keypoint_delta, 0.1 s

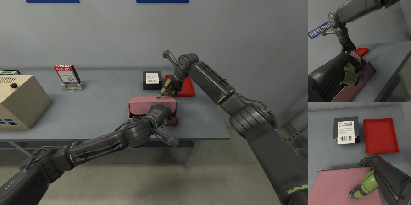R 40 452 515, -59 75 -30, 32 56 77, 88, tips 16 -9 123, 23 94 125, 6 95 125, -10 40 66, -22 39 59. L 53 460 361, 26 90 36, -38 43 -82, 18, tips 15 -34 124, 24 -61 126, 6 -73 128, -10 -41 66, -21 -39 60. Base. Head -3 44. Camera 544, 0 70 72, 100 0 0

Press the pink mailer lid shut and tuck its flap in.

R499501498505508511496492487t497504501i500500500m499490499r500500500l500500501 L499506503499496521502485524t500500500i500500500m500497501r500500500l500500500 B500500500
